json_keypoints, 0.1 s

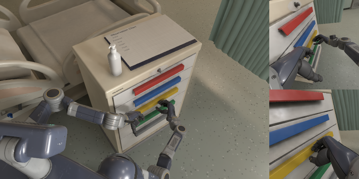R 643 -310 96, 42 80 -42, 90 -31 30, 21, tips 15 29 124, 21 63 125, 4 66 125, -12 66 122, -27 68 109. L 415 -223 208, -7 -36 -93, -99 16 2, 84, tips 14 3 125, 21 -96 125, 4 -97 125, -12 -97 122, -28 -97 106. Camera -81 -311 1165, 61 13 -78, 19 -98 -2
{"right": {"points": [593.2, -406.5, 146.3, 625.1, -303.7, 89.6, 661.8, -316.3, 101.9], "thumb": [15.1, 28.6, 124.4], "index": [20.6, 62.9, 125.1], "middle": [4.1, 65.7, 125.3], "ring": [-12.5, 66.1, 121.8], "little": [-27.4, 68.1, 109.1]}, "left": {"points": [423.5, -179.1, 319.6, 363.0, -214.2, 209.0, 466.0, -230.9, 207.2], "thumb": [14.5, 2.9, 124.8], "index": [21.3, -96.4, 125.3], "middle": [3.7, -96.5, 125.3], "ring": [-12.3, -96.8, 121.7], "little": [-27.8, -97.4, 106.0]}}

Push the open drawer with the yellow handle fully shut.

{"right": {"points": [579.6, -416.1, 151.9, 611.5, -313.2, 94.9, 649.5, -326.5, 108.0], "thumb": [15.0, 28.7, 124.4], "index": [21.0, 65.6, 125.7], "middle": [4.1, 65.4, 124.5], "little": [-27.3, 68.0, 109.1]}, "left": {"points": [424.0, -178.3, 319.6, 363.6, -213.5, 209.0, 466.5, -230.2, 207.2], "thumb": [14.5, 2.3, 124.9], "index": [21.2, -96.2, 125.9], "middle": [3.8, -96.6, 125.4], "ring": [-12.2, -97.0, 121.7], "little": [-28.1, -96.9, 106.2]}}
